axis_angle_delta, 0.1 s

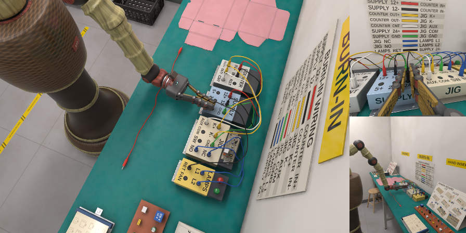R 768 -183 83, 91 -41 -3, -41 -91 2, 10. Base. Camera 711 -587 895, -8 38 -92, 99 11 -5

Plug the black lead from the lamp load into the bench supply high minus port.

position: -0.4 0.1 -1.2; rotation: 0.34 0.94 0.00 1.7; gripper: 0.0
base: 0.0 0.0 0.0
